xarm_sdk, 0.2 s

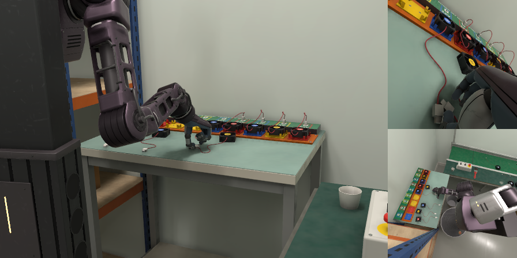R 305 -321 6, 4 -2 -100, 81 -59 4, 10, tips 14 24 91, 14 55 92, 5 37 63, -8 34 55, -18 33 50. Base. Camera -884 -584 379, 94 22 -25, 22 -98 -3
arm.set_servo_cartesian([305.1, -321.3, 5.6, 177.6, -0.2, 53.9])
arm.set_gripper_position(104)
arm.move_thumb(14.3, 23.6, 90.5)
arm.move_index(14.4, 55.4, 91.6)
arm.move_middle(5.3, 36.7, 62.6)
arm.move_ring(-8.4, 33.5, 55.4)
arm.move_little(-17.9, 33.0, 50.1)
base.move(0.0, 0.0, 0.0)

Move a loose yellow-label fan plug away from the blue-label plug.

arm.set_servo_cartesian([303.3, -322.7, 4.0, 177.6, -0.2, 53.9])
arm.set_gripper_position(109)
arm.move_thumb(14.2, 23.7, 90.8)
arm.move_index(14.4, 55.4, 91.5)
arm.move_middle(5.3, 36.9, 62.7)
arm.move_ring(-8.4, 33.5, 55.0)
arm.move_little(-17.2, 33.3, 49.3)
